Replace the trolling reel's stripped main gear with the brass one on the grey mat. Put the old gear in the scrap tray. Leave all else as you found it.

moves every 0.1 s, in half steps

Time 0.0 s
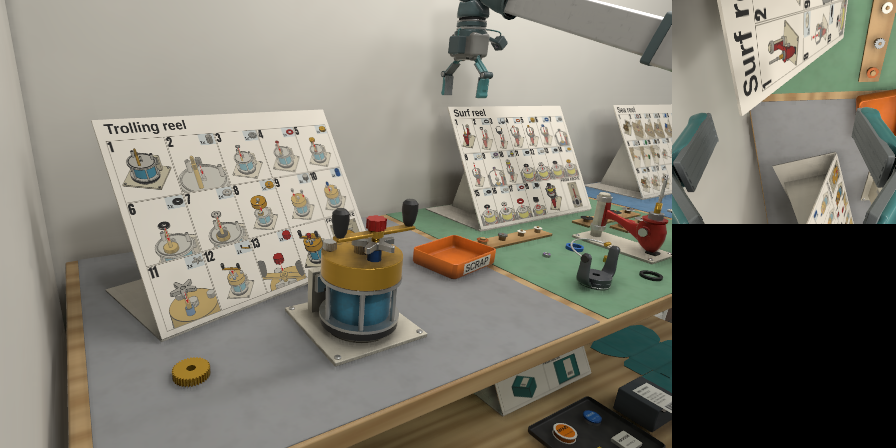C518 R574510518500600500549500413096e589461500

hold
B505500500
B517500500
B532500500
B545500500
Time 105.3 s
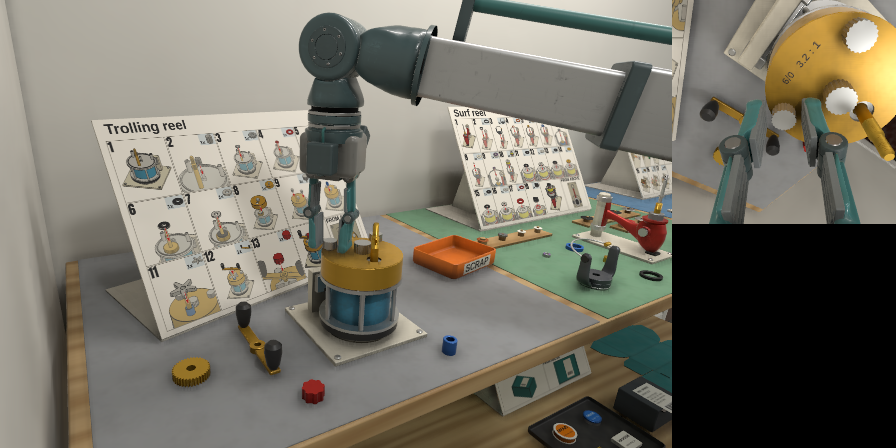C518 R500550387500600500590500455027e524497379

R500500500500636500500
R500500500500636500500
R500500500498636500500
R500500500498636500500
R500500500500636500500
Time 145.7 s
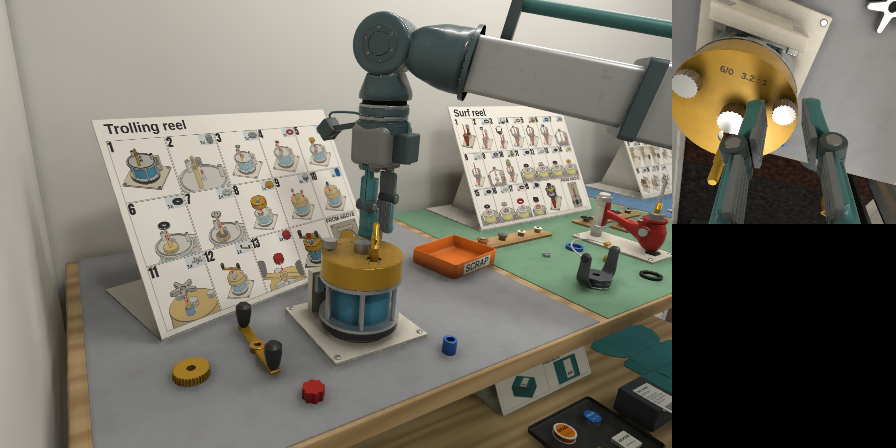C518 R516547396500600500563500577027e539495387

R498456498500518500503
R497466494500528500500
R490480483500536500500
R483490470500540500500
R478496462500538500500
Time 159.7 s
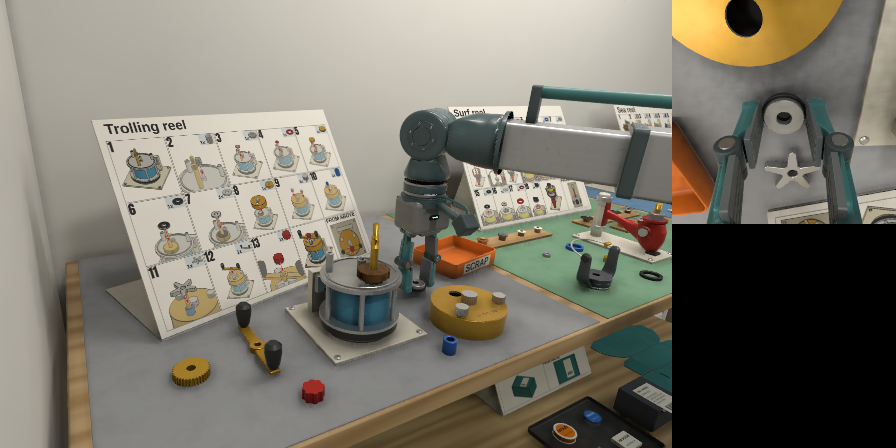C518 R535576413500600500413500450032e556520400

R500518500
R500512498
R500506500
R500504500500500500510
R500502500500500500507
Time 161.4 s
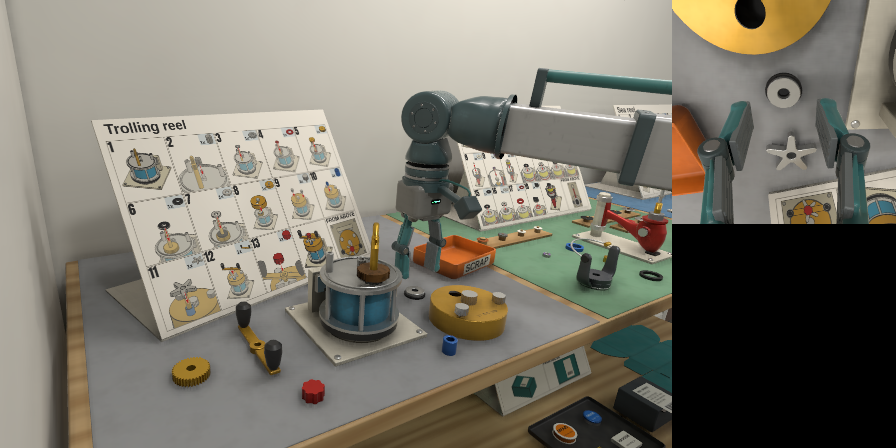C518 R535567413500600500413500450053e556514400

R488392481
R476392461
R462396440
R451402425
R445408414
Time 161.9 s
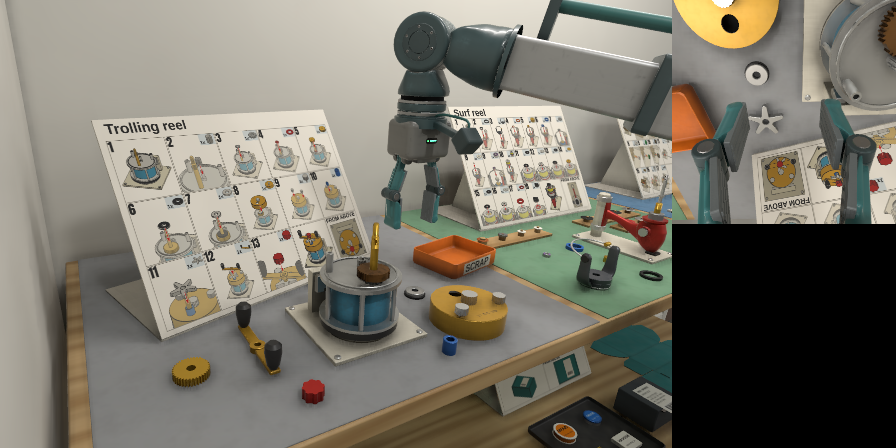C518 R528544402500600501413500450054e551494392

R441416409
R439436407
R441464409
R451508425
R467548446
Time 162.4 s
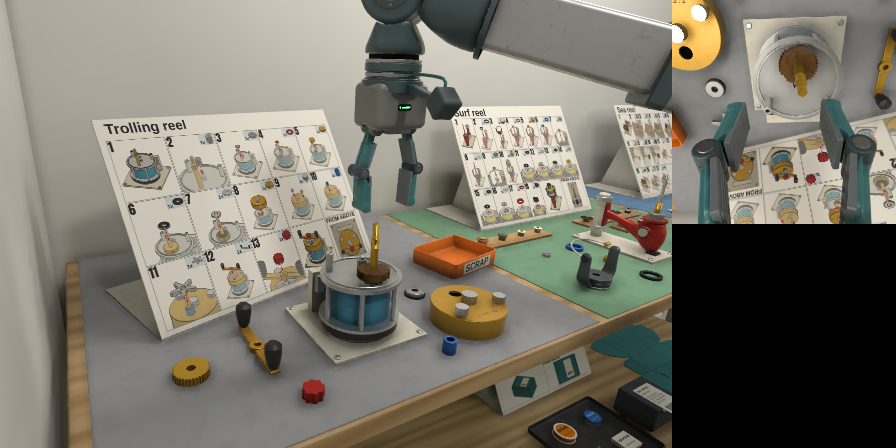C518 R516536383500600501413501450054e539484376

R483578472
R493586489
R498576498
R500560500
R500542500
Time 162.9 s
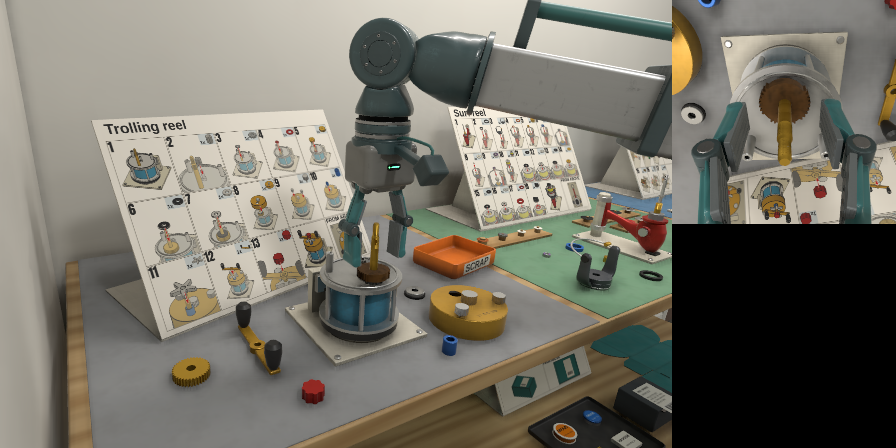C518 R514552381500600500413500450054e537498373

R500530500
R500522500
R500516500
hold
hold
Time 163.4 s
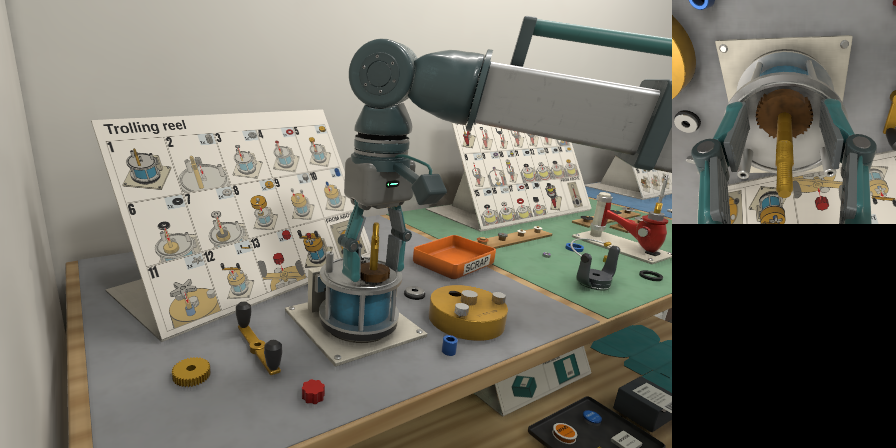C518 R514556381500600500413500450054e538502373

hold
R500500500500502500479
hold
hold
hold
hold
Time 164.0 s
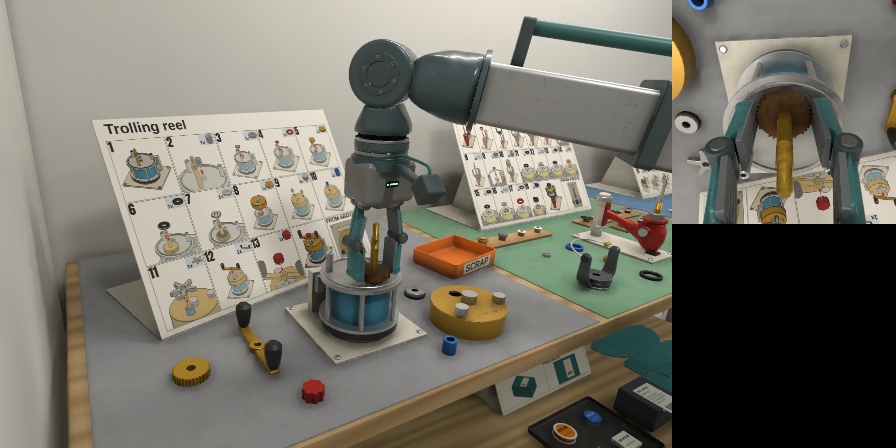C518 R514556381500600500413500451041e538502373

hold
hold
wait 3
R500494500
R500486500
R500472500
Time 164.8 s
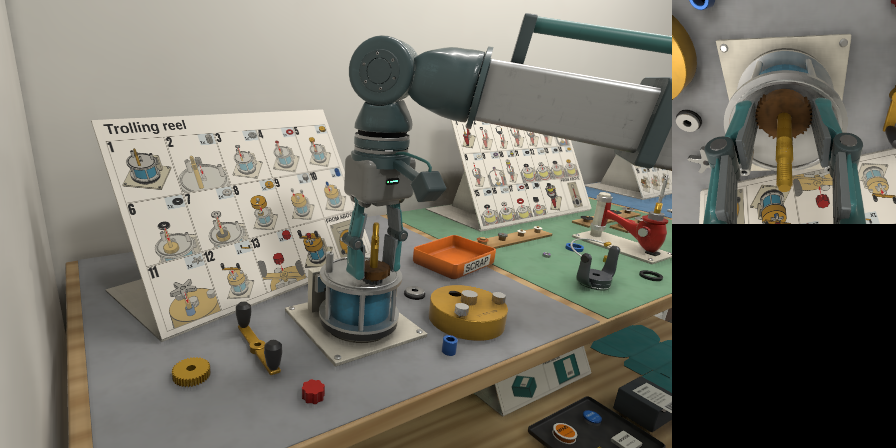C518 R514555381500600500413500451041e538502373

R500462500
R500456500
R500458500
R500470500
hold
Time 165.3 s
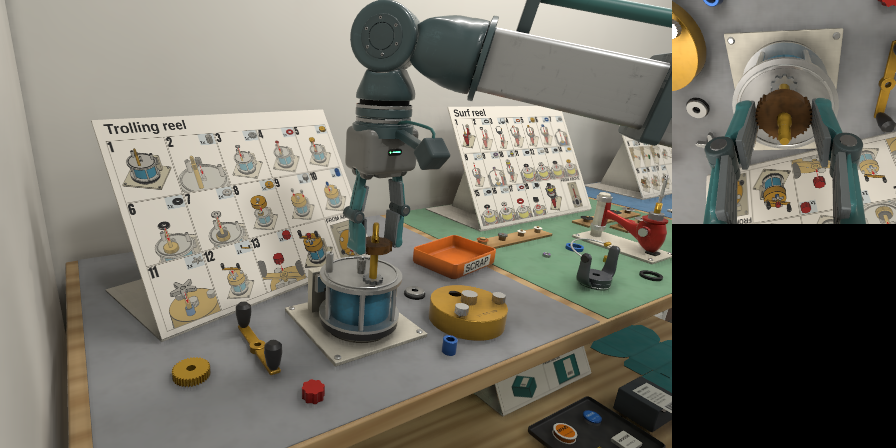C518 R514547381500600500413500451041e537495373

hold
hold
hold
hold
hold
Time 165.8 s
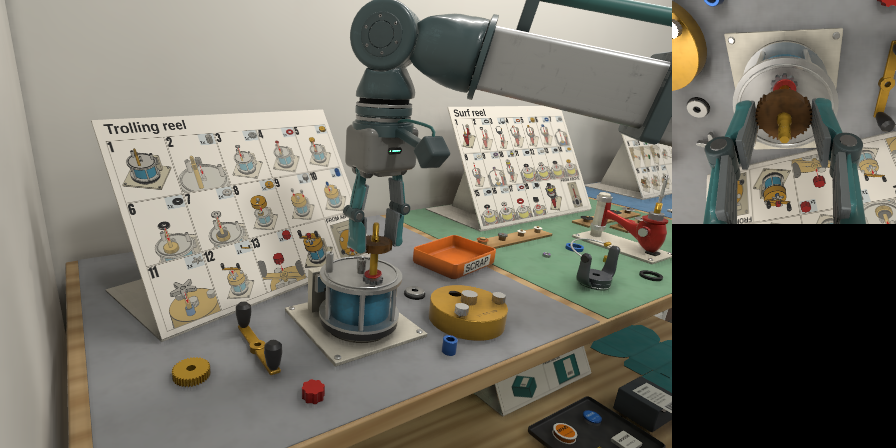C518 R514546381500600500413500451041e537494373

hold
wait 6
R500490500
R500480500
R500462500
R500448500
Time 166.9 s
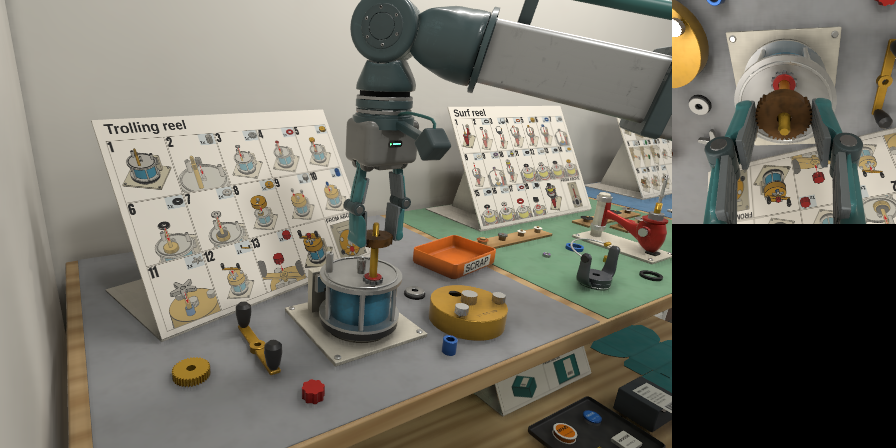C518 R514544381500600500413500451041e537492373

R500438500
R502438502498498500500
R509456511
R521476526
R543492553500496500500
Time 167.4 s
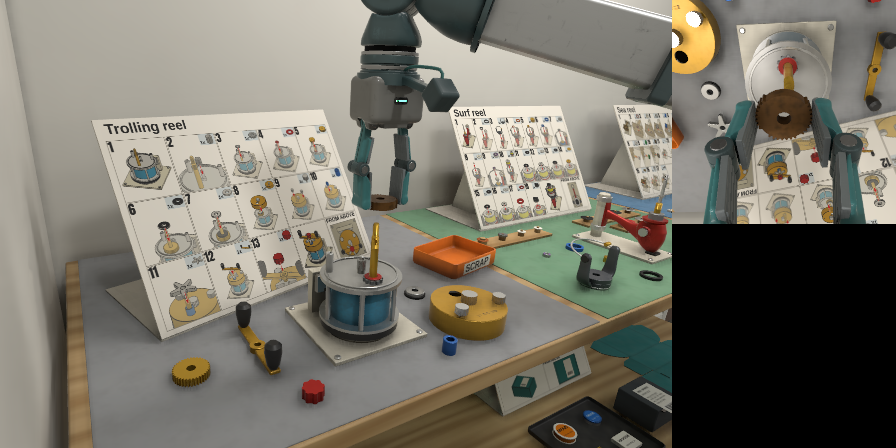C518 R515533383500600499413500450041e538482375

R560498579500494500500
R575498596500492500500
R582500605500492500500
R584508607502490500500
R582520605502490500500
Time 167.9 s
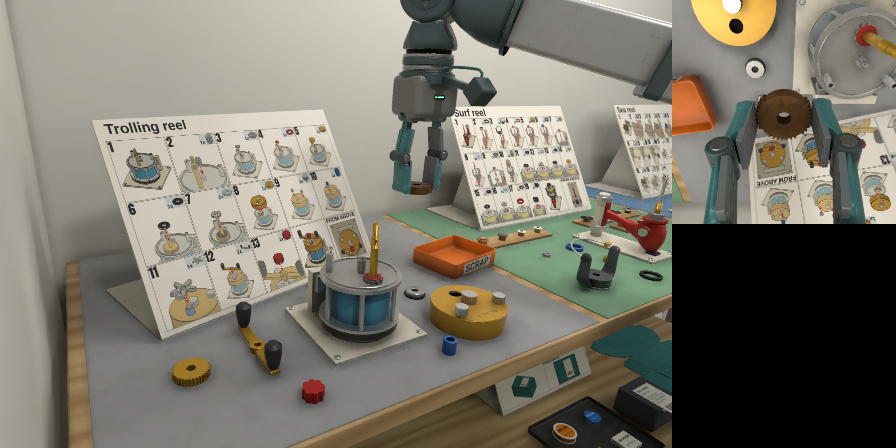C518 R531533402500600499416499446041e553483392

R578544601502492498500
R573564594500492498500
R569580590500492500500
R568586585500492500500
R568588585502494500500
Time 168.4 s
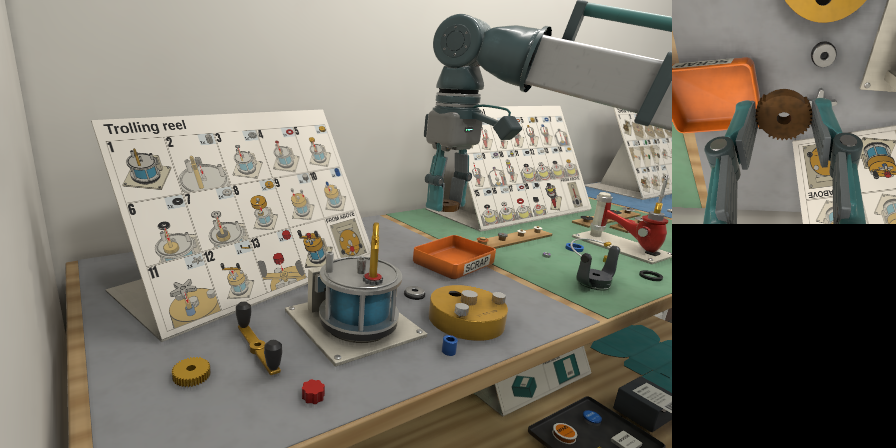C518 R547547423500600499420499440041e567495409

R566586585502494500500
R564582583502494500500
R560572579502494500500
R548552559
R530534537500496498500
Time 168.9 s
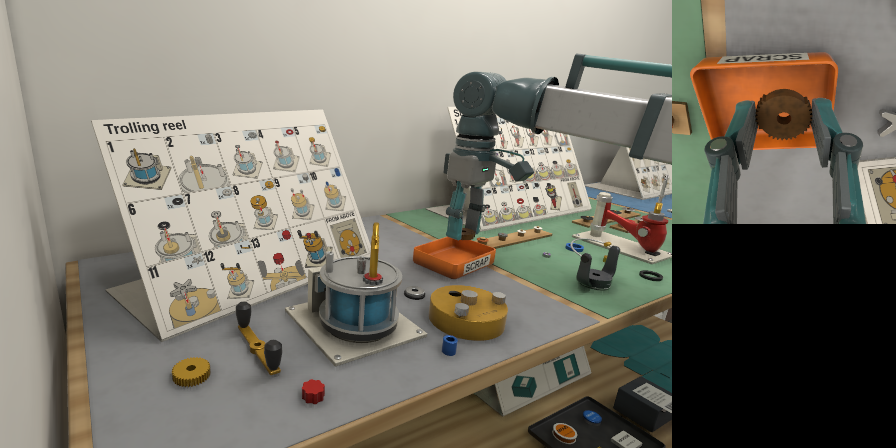C518 R560564440499600500422499437041e579509423

R514516518
R505508507
hold
hold
hold
R495508506
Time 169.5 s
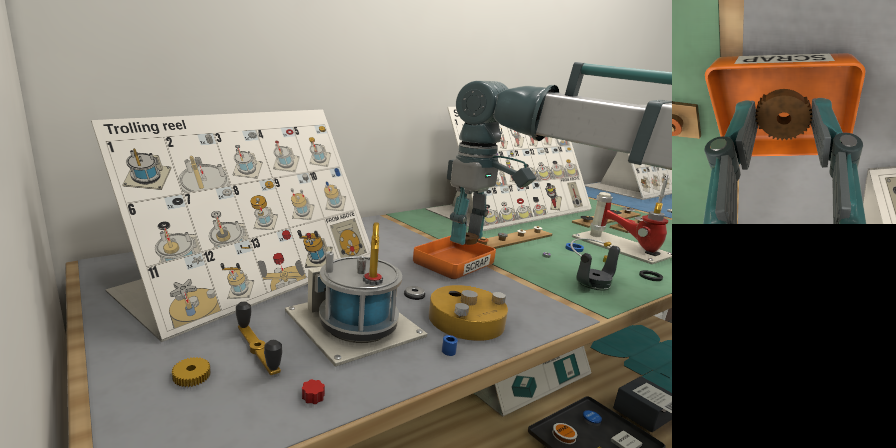C518 R562566442500600500423500436041e580511425

R489520513
R484534518
R482544520500500502500
R486542515
R493536509
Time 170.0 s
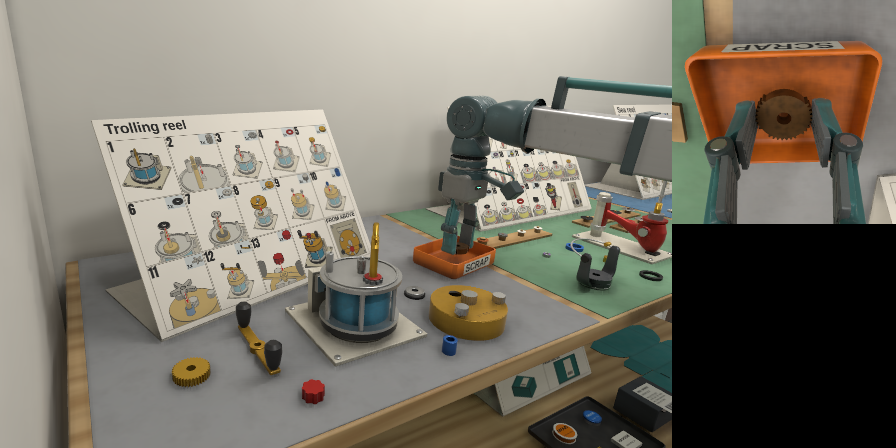C518 R559573446500600499423499436041e577517429

R498526502
R500520500
R500514500
R500510500
hold
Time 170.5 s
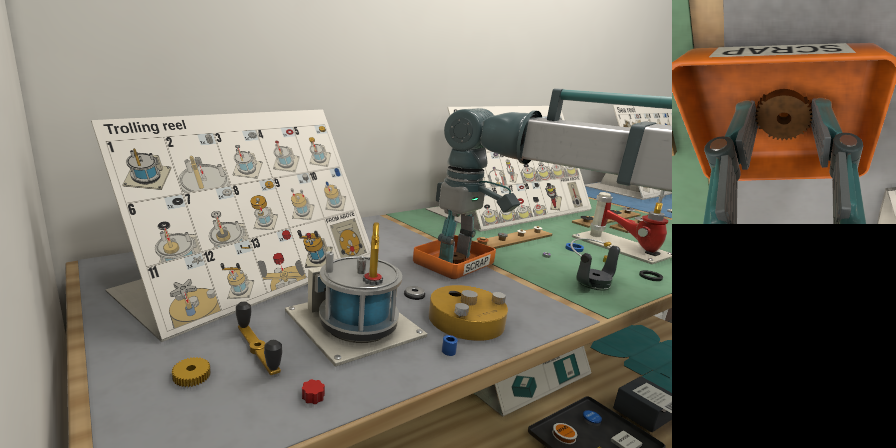C518 R559577446499600500423499436041e577521429

R500504500500500500511
hold
hold
R500500500
hold
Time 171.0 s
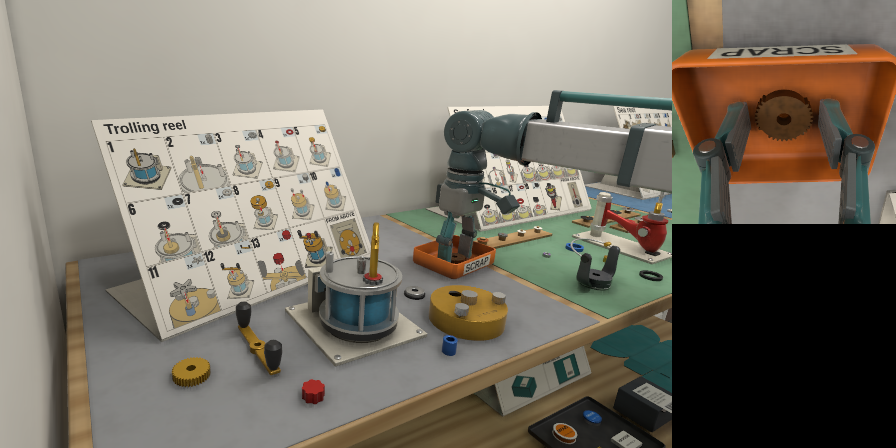C518 R559578446499600500423499436052e577521429

hold
hold
R500492500
R500482500
R500464500
R498444498
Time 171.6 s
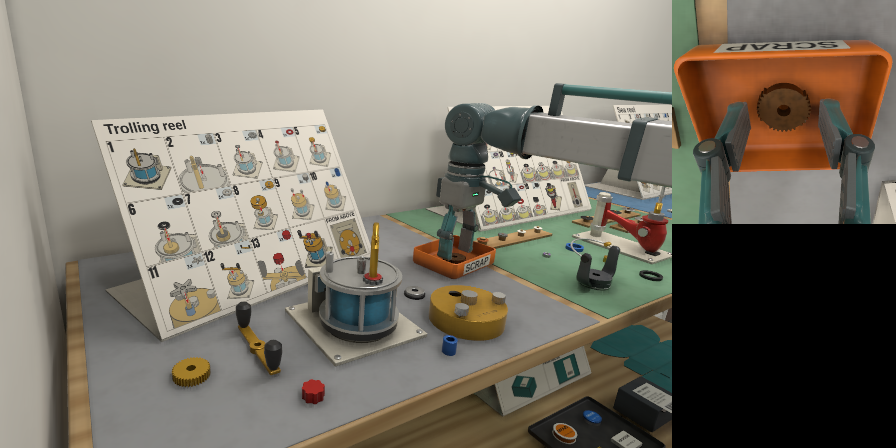C518 R559574446499600500423499436052e577519429

R491422491
R480406482502502498500
R461400464
R443404448500504500500
R429414432
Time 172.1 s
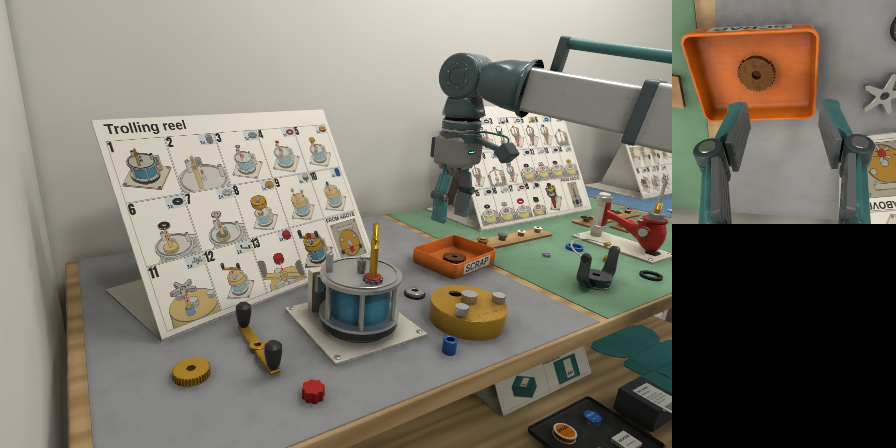C518 R552554439500600500422500437052e572502424

R419428425500504500500
R414452417500504500500
R408476412500506500500
R405494410498506500500
R403500410498506500500
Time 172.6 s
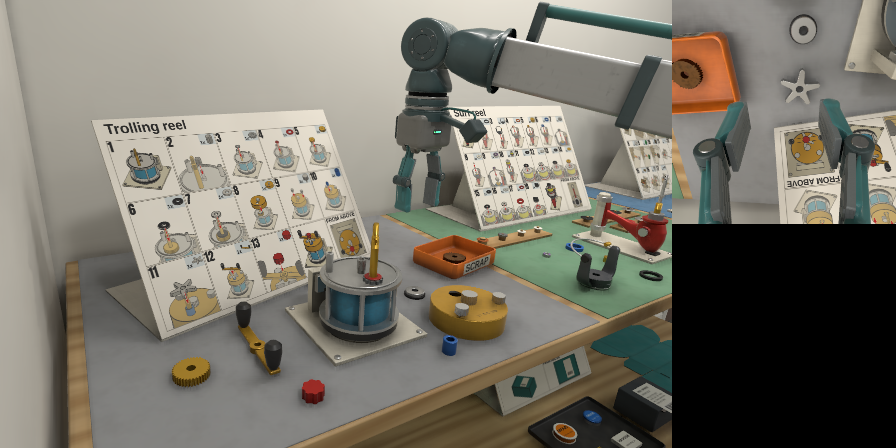C518 R532546421500600500420500440052e555494409

R403500410
R403500410500504500500
R405500410500506502500
R405500410
R405500410500506502500
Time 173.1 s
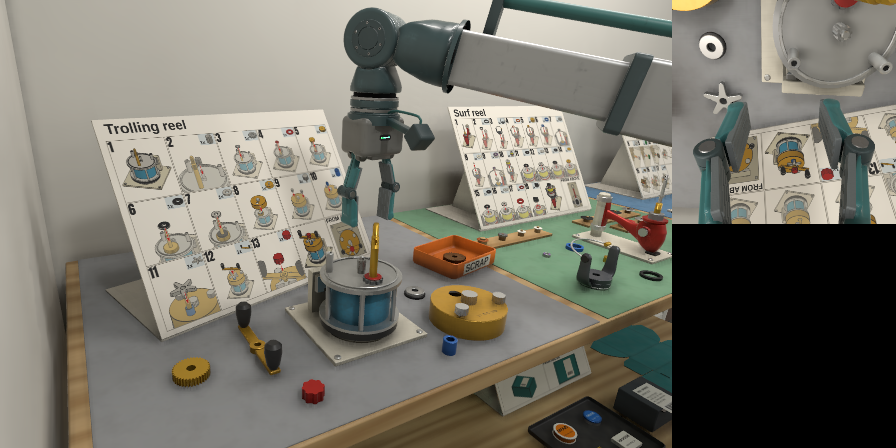C518 R511546402500600501418500443052e536494393

R403500410
R403500410498506500500
R405500410
R405504410498506500500
R405512410
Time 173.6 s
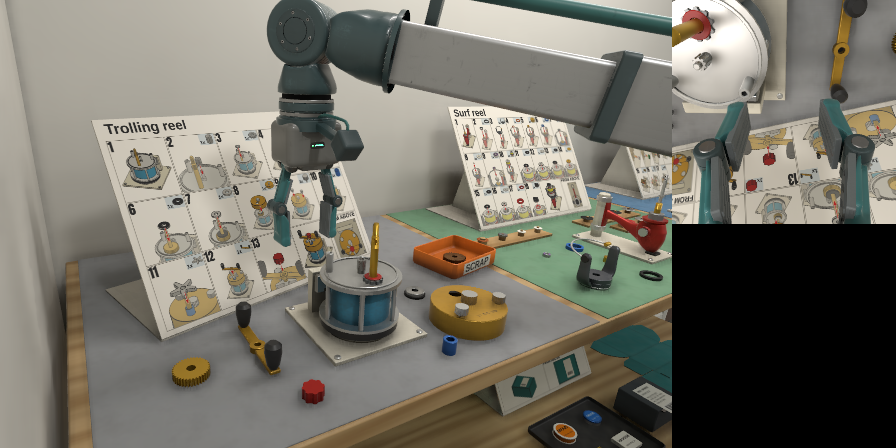C518 R490546382500600500415500447052e516493377

R408534414500504500500
R414556419500504502500
R419574425500504502500
R423580428500504502500
R427578430500504500500
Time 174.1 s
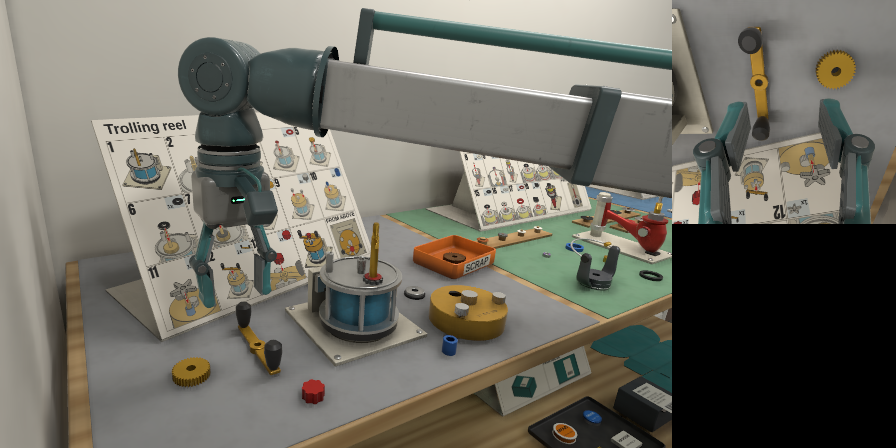C518 R472560365500600500414500449052e498504362

R432570435500504500500
R449552451
R467534470
R483518486
R495508493
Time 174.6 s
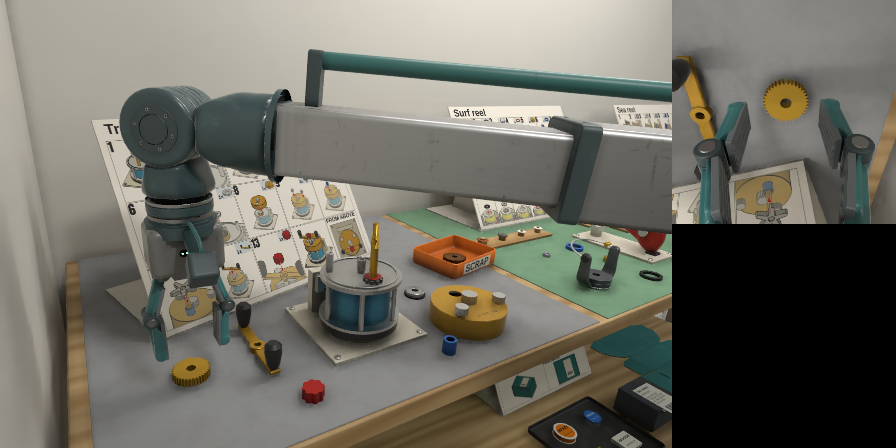C518 R463569357500600500413500451052e488513353

hold
hold
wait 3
R500500500500502500500
R500500502
hold
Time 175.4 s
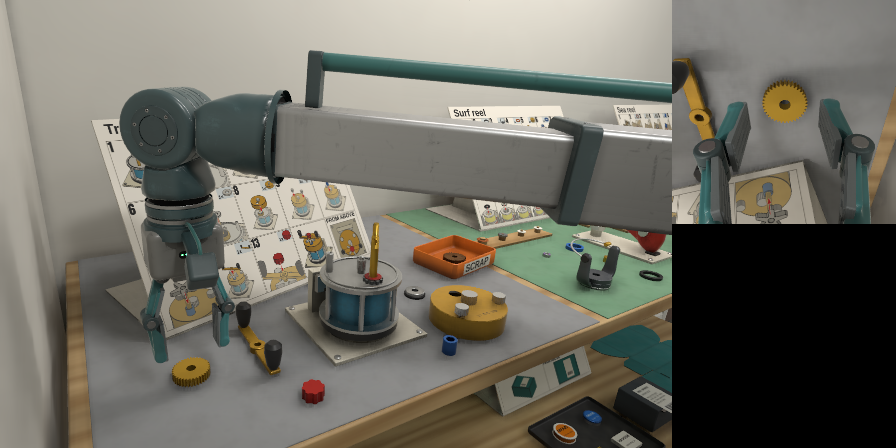C518 R463569357500600500413500451052e488513353

hold
R497502506
R493508511
R492522515
R493536513
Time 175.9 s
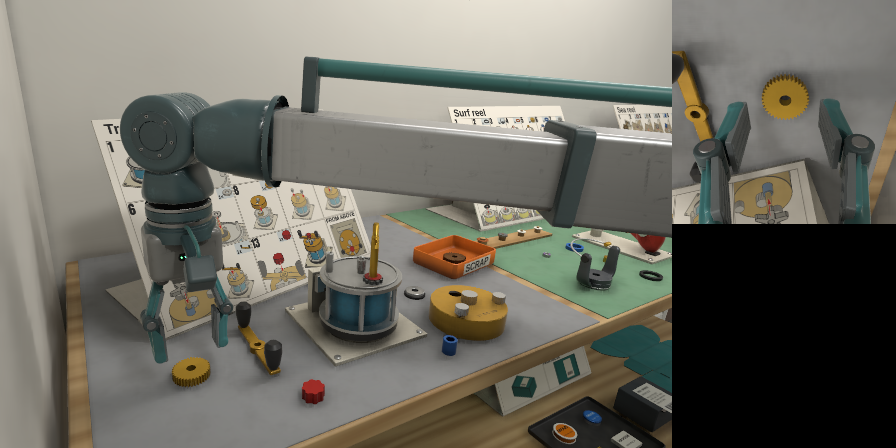C518 R462571359500600500413500451052e487514355

R495538508
R498534504
R498528502
R500522500
R500516500
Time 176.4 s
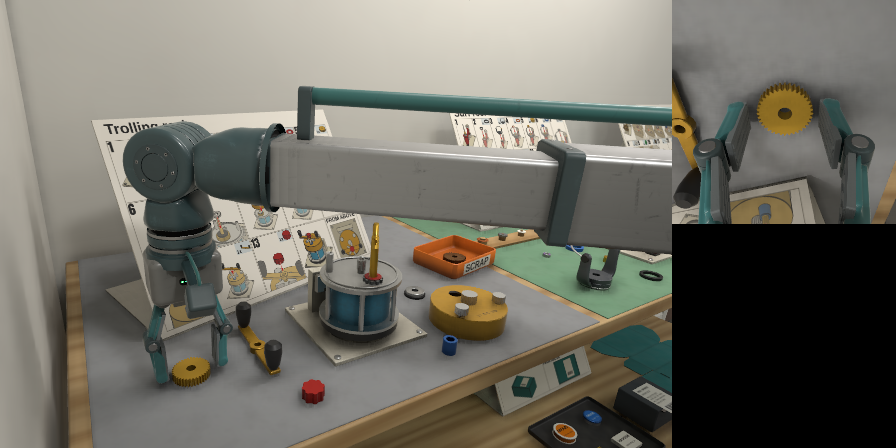C518 R461578360500600500413500451052e486521356

R500510500
R500506500
hold
hold
hold
R500500500500498500481
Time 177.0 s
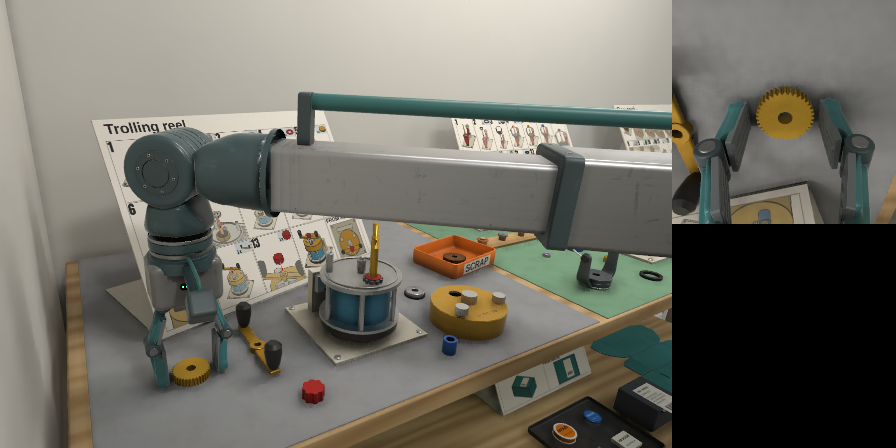C518 R462579360500600500413500451052e486522356

hold
hold
hold
hold
hold
